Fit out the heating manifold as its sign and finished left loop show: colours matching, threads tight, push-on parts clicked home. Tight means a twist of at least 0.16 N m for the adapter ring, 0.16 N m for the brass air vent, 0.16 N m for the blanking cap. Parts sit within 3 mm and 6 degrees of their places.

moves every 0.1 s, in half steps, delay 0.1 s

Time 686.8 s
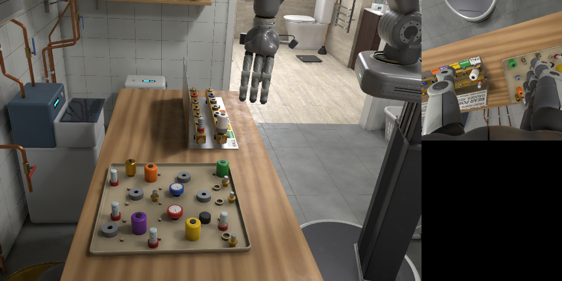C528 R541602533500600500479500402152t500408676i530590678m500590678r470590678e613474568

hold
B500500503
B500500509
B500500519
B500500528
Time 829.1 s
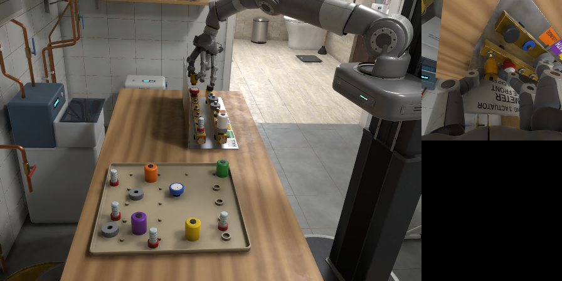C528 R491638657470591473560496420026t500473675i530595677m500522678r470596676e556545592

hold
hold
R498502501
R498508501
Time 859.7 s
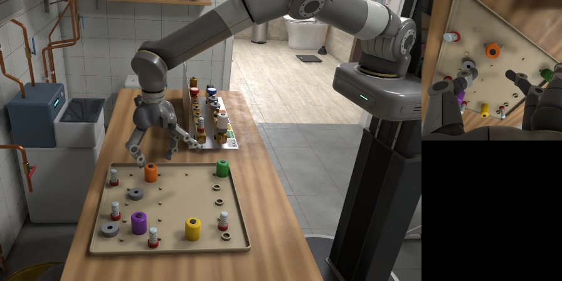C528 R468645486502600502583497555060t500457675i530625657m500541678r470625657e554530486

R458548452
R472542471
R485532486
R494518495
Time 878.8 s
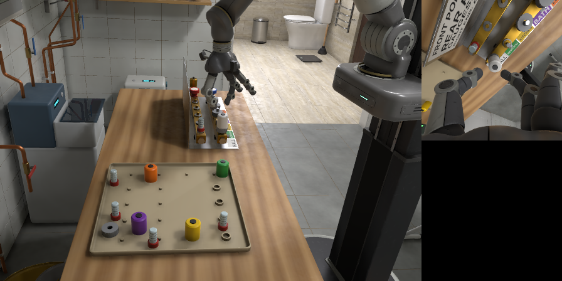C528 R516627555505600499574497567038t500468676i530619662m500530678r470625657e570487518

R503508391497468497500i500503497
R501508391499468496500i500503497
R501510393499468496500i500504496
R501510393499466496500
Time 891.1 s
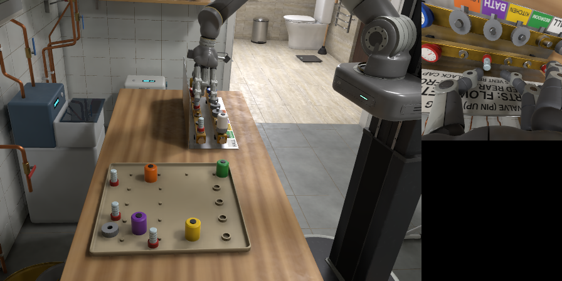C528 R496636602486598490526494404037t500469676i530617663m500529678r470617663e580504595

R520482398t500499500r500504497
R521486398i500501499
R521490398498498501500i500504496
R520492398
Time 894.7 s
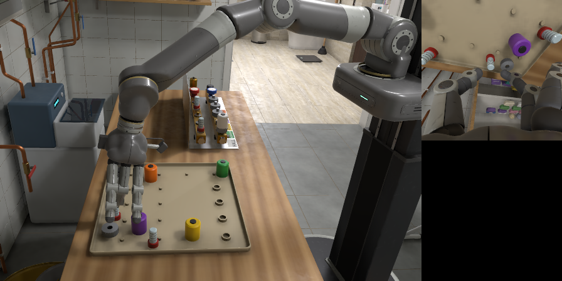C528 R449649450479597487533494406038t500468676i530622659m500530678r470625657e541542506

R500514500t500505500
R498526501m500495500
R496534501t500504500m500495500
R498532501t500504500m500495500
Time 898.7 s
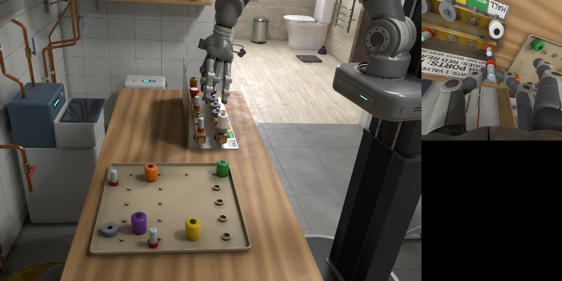C528 R504615560479597486533494406011t500480675i530595676m500514677r470595676e591482574

R490496607
R486498607
R482500606
R480504606
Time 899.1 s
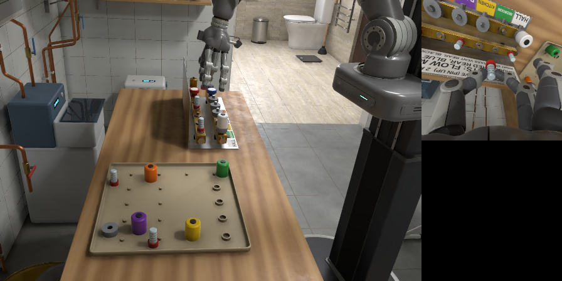C528 R501615584479597486533493406011t500480675i530595676m500514677r470595676e594487585

R479508604
R481516604
R482528599
R483546591
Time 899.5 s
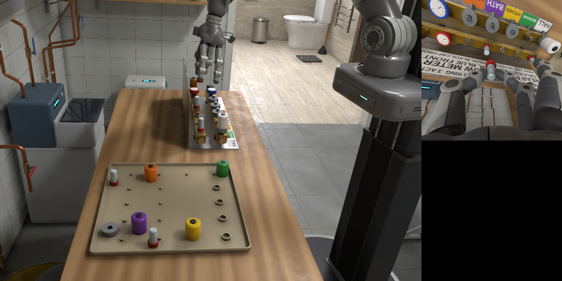C528 R497617607479597486533493406011t500480675i530595676m500514677r470595676e593496596

R484564578
R488574552
R493574527
R498558509
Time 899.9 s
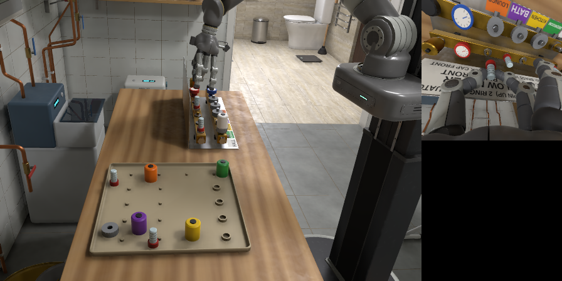C528 R494632622480597486533493406011t500480675i530595676m500514677r470595676e588510605

R501540502
R499518498
R499504498
hold
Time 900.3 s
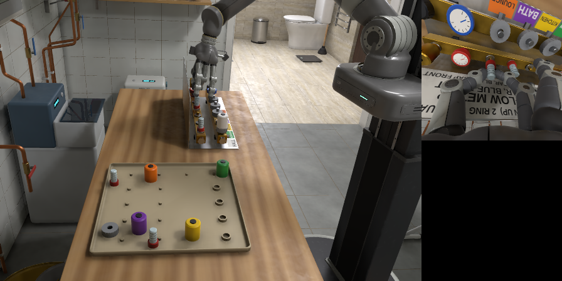C528 R494639623479597486533494406011t500480675i530595676m500514677r470595676e585516607

hold
R500500500
R500504500
R499508498
R498512499502500499500
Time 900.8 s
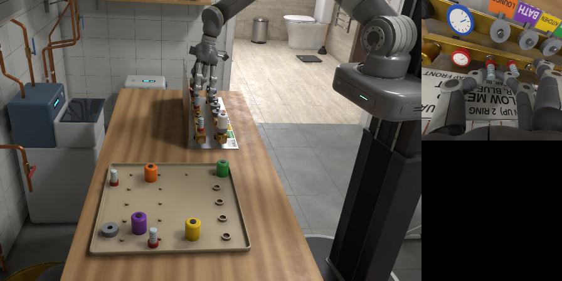C528 R494639623479597486533494406011t500480675i530595676m500514677r470595676e585516607

R498512501
R500510500
R500510500
R500510500
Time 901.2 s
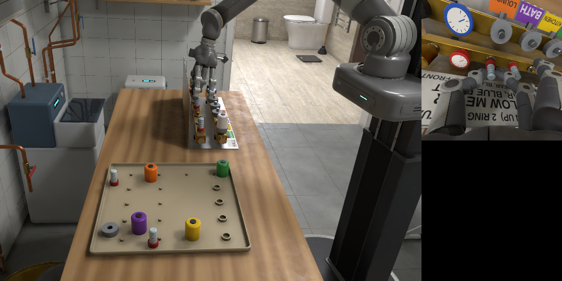C528 R493642622479597487533495406011t500480675i530595676m500514677r470595676e584517607

hold
hold
hold
R502512499t500526488m500462479
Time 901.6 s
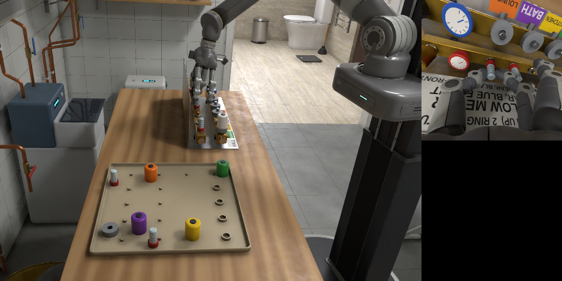C528 R493643622479597487533495406011t500480675i530595676m500514677r470595676e584518607

R500524500t500527487m500460477
R500528500
R502532499
R502534499m500459476
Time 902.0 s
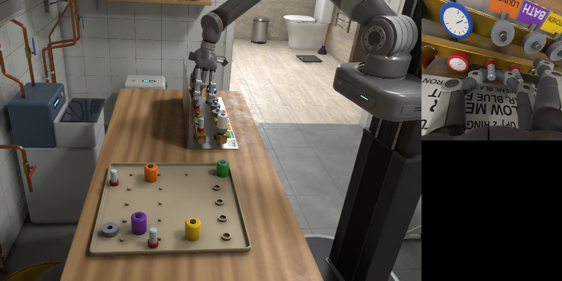C528 R493645623479597487533495406010t500481674i530595676m500515677r470595676e583519608

R501530498
R501520498
R501510498
R501502498
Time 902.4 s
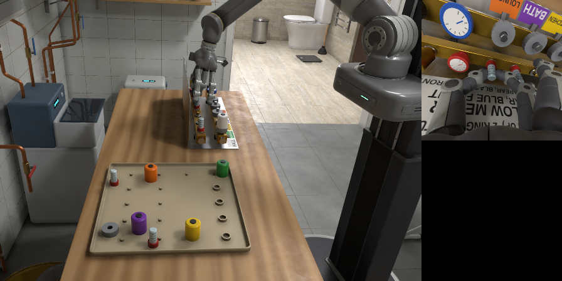C528 R493645623479597488533495406010t500482674i530595676m500515677r470595676e583519608

R501496498
R501496498
hold
hold
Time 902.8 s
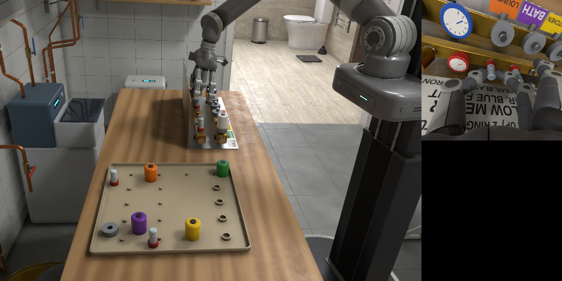C528 R493645623479597487533495406011t500481675i530595676m500515677r470595676e584518607

R499496498t500514494m500478490
R499494498t500501500m500499500
Rt500499500m500501500
Rt500498500m500502500
Rt500497499m500503499
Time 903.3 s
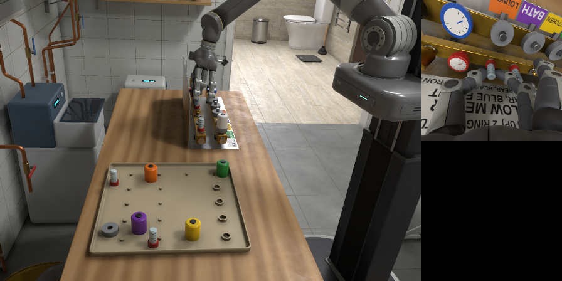C528 R493644622479597487533495406015t500478675i530595676m500517678r470595676e584518607

hold
Rt500500499m500501500
R502494501t500491500i500512494m500510500r500512494
R502484499t500482501i500517491m500519501r500520489
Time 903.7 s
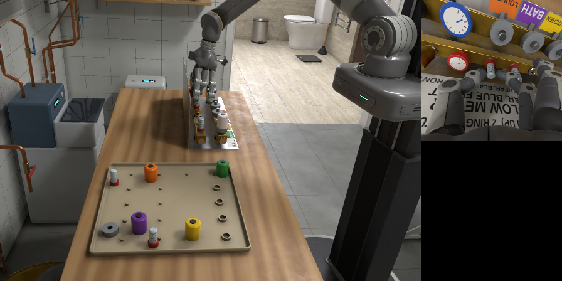C528 R493644622479597487533495406020t500476675i530595676m500519677r470595676e584518607

R499468490501502502500t500482501i500520488m500520501r500520488
R499452475501506502500i500516489r500516489
R505448448501508502500i500513490r500511491
R513456419499508502500r500507494
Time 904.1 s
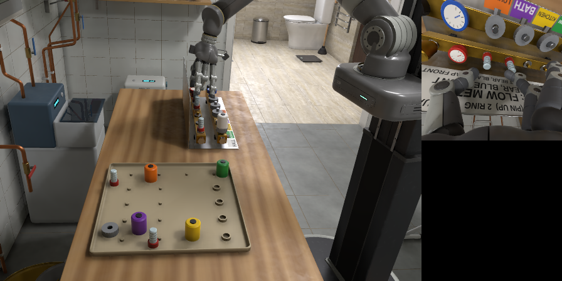C528 R493636619478597488530495405057t500459676i530618663m500539678r470619662e585513605

R518470399499508502500i500505496r500503497
R520478394499508502500
R522486393499508504500i500501499r500505496
R523490395499508504500
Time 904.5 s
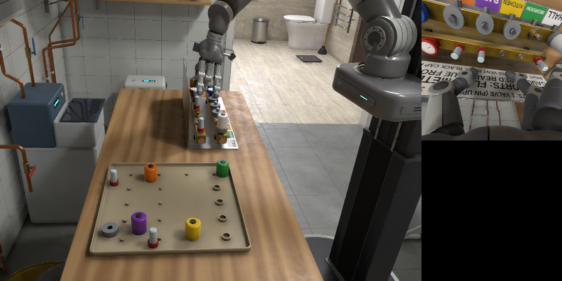C528 R497629597474596490524496403059t500458676i530624657m500540678r470621661e588499595

R522492393499506502500
R522494393499508502500r500501499
R518496392499508502500
R513498392499508502500
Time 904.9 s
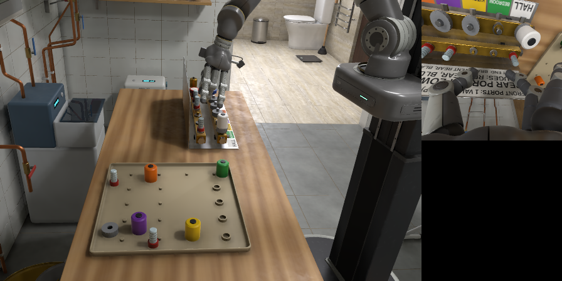C528 R502628573471595491518496402060t500458676i530624657m500540678r470625657e587488582

R506500394501508502500
R498502396501508502500
R492502396501508502500e473488423
R486504398499506504500e471494425
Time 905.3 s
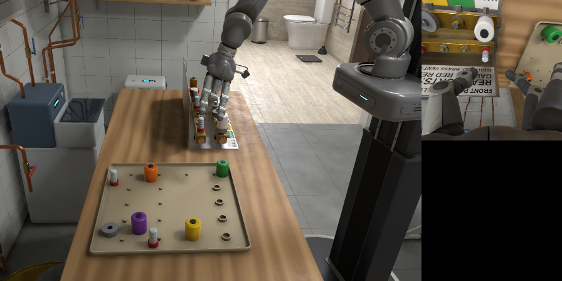C528 R503628550469595493511497401060t500458676i530624657m500540678r470625657e583482564

R478506400499506504500e470500421
R474510399501508502500e468506420
R469512403501508504500e467512418
R462510409501508504500e470514415
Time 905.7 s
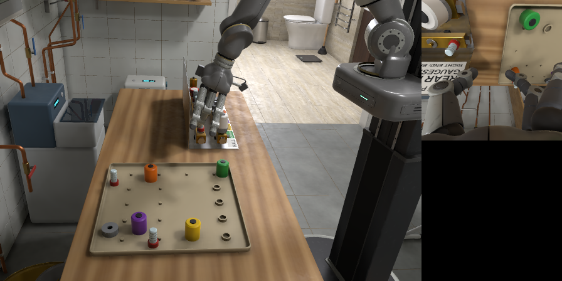C528 R498630528466594495506497400060t500458676i530624657m500540678r470625657e576482547

R461512413499508502500
R455514411499508504500
R452516408501510504500
R448514405501510504500
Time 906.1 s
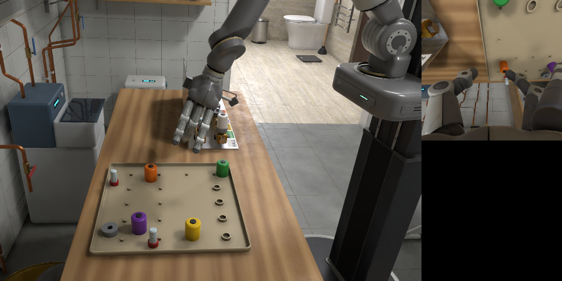C528 R489633508463593497500497400060t500458676i530624657m500540678r470625657e569487529

R448514405501508504500
R449516407502508506500
R449516407502508506500
R448514403499508504500
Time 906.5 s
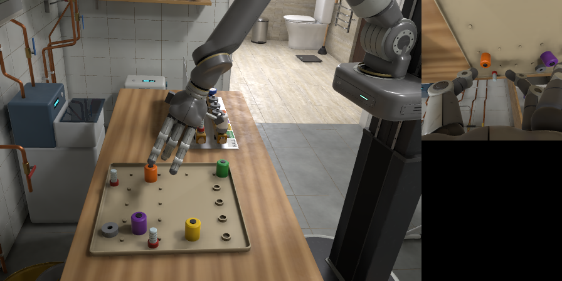C528 R477636487461592501493498400060t500458676i530624657m500540678r470625657e564495511

R448514405499508504500
R449516407502508506500
R448518405502508506500
R448522405501508504500
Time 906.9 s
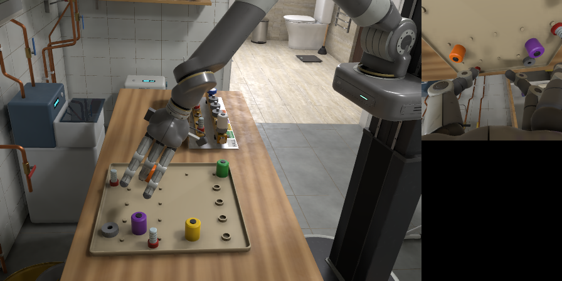C528 R466640466459591504486499401060t500458676i530624657m500540678r470625657e560508498

R450526409499508504500
R451530412499506504500
R454534416
R460544429
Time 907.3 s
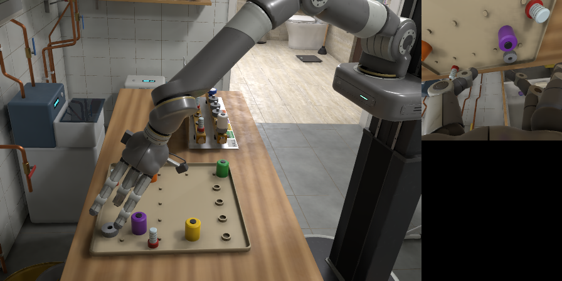C528 R455646446458590507480499402060t500458676i530624657m500540678r470625657e555526486

R467550445
R476546470
R487534485
R494518495499500502500
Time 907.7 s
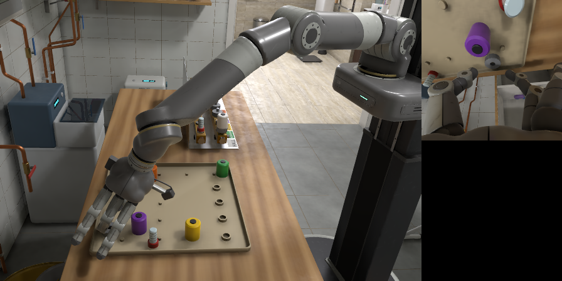C528 R449656436458590508480499402060t500458676i530624657m500540678r470625657e552549481

hold
hold
hold
hold
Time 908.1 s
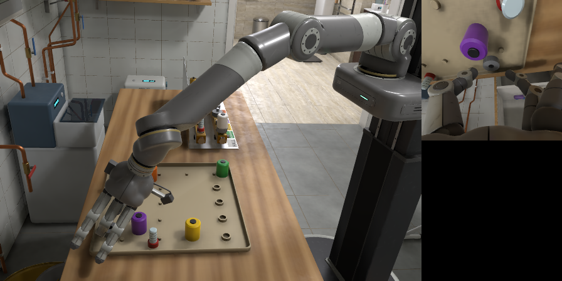C528 R449657435457590507480498402060t500458676i530624657m500540678r470625657e552552480

hold
R499500502
hold
hold
hold
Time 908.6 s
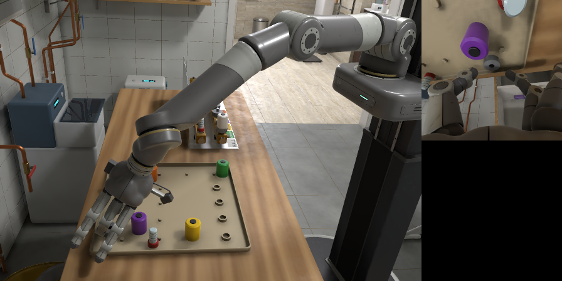C528 R449657435457590507480498402060t500458676i530624657m500540678r470625657e552551480

R502510499t500505501m500495500
R502518499
R500522500t500505500m500495500
R500522500t500506500m500494500
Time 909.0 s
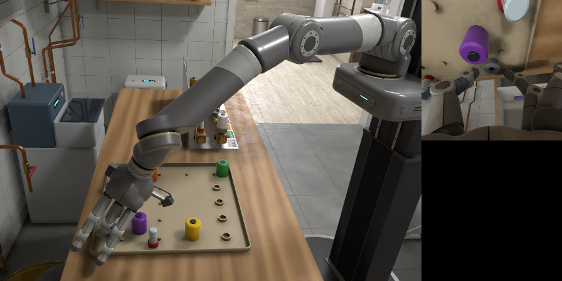C528 R449660435457590507480498402052t500461676i530624657m500537678r470625657e552553480

R502518501t500506500m500494500
R500510500t500506500m500494500
Rt500506500m500494500
Rt500506500m500494500
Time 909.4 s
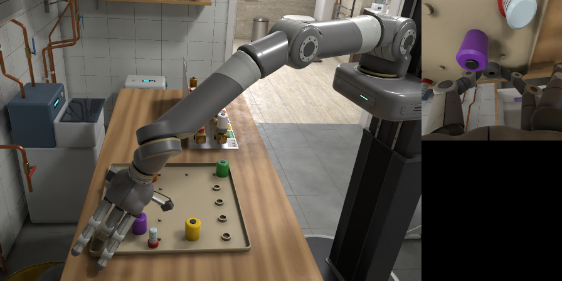C528 R449662436457590507480498402041t500466676i530624657m500530678r470625657e552556480

Rt500506500m500494500
Rt500502499m500499499
Rt500506498i500498501m500493497r500498502
Rt500510497i500493505m500486495r500494505
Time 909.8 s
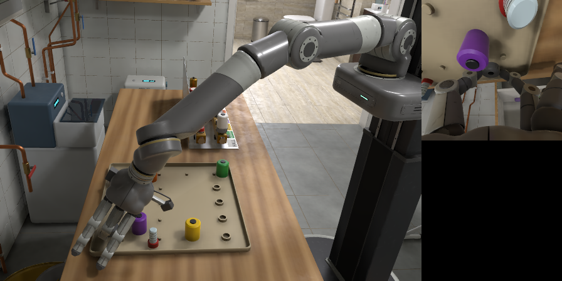C528 R449662436457590508480499402036t500468677i530624657m500527678r470625657e552556480

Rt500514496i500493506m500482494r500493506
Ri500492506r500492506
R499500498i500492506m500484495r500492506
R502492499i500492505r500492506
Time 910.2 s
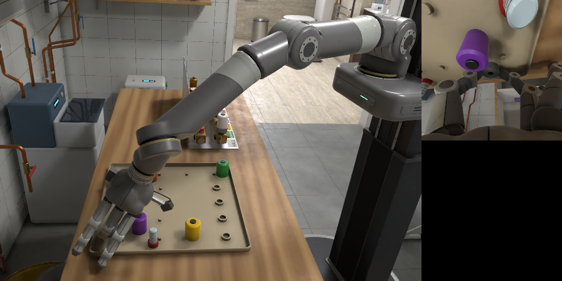C528 R449662436457590507480499402033t500469676i530615664m500525677r470616664e552556480

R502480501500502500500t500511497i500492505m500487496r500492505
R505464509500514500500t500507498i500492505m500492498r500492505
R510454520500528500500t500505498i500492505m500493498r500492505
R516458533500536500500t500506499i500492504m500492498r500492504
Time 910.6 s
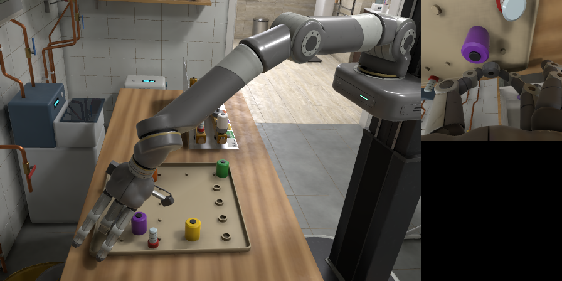C528 R450657437457590510473498404032t500470676i530606670m500525678r470606671e553552479

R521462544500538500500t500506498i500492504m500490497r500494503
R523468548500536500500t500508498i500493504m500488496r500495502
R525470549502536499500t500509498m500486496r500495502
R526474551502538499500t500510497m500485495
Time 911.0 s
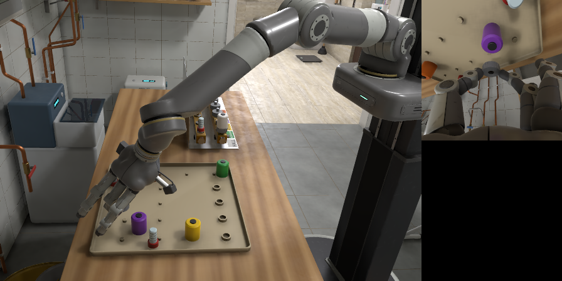C528 R454649446461590521448498415032t500470676i530597675m500525678r470599674e555542478

R526474551500538500500t500511497m500483494
R524474551499536498500i500499500
R524474551501536498500r500499501
R524476551502538499500t500511497
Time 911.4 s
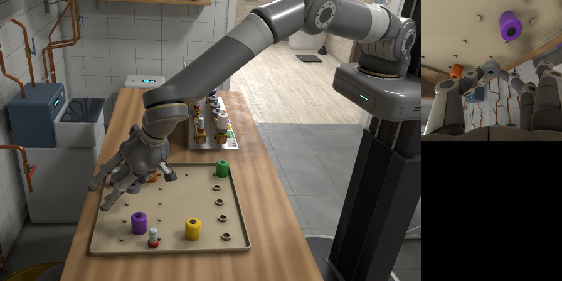C528 R460643458469590531426497433031t500470676i530595676m500525678r470595676e557535478

R526478551502538499500
R526476551501536498500
R524476553499536498500
R522476554500536500500
